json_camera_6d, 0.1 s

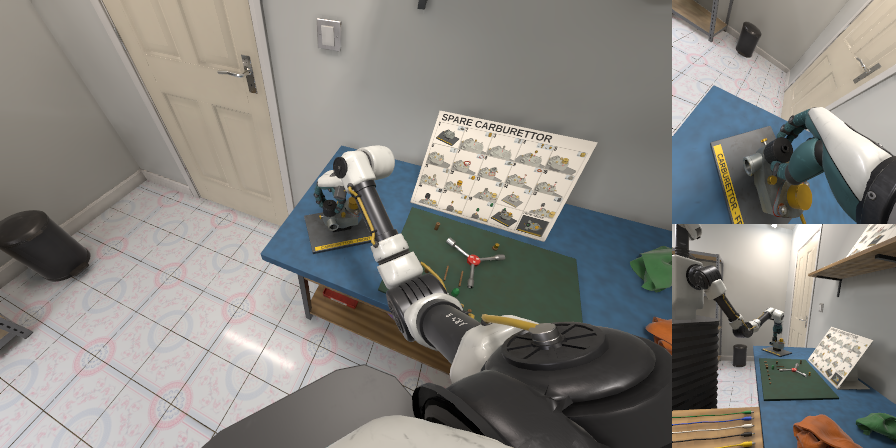R -17 -53 800, -4 63 78, -81 -48 34, 34, tips 14 22 124, 24 70 126, 6 70 125, -10 41 57, -22 41 52. Base. Head -26 49. Camera 694, 0 -65 -76
{"arm": {"position": [-0.017, -0.053, 0.800], "rotation": [-0.585, 0.614, -0.530, -0.810, -0.477, 0.341], "gripper": 0.034, "thumb": [0.014, 0.022, 0.124], "index": [0.024, 0.070, 0.126], "middle": [0.006, 0.070, 0.125], "ring": [-0.010, 0.041, 0.057], "little": [-0.022, 0.041, 0.052]}, "base": [0.000, 0.000, 0.000], "head": [-0.448, 0.851]}

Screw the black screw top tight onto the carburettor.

{"arm": {"position": [-0.018, -0.053, 0.800], "rotation": [-0.891, 0.344, -0.296, -0.453, -0.712, 0.536], "gripper": 0.019, "thumb": [0.016, 0.032, 0.122], "index": [0.023, 0.066, 0.125], "middle": [0.006, 0.066, 0.124], "ring": [-0.010, 0.042, 0.056], "little": [-0.021, 0.041, 0.051]}, "base": [0.000, 0.000, 0.000], "head": [-0.446, 0.851]}
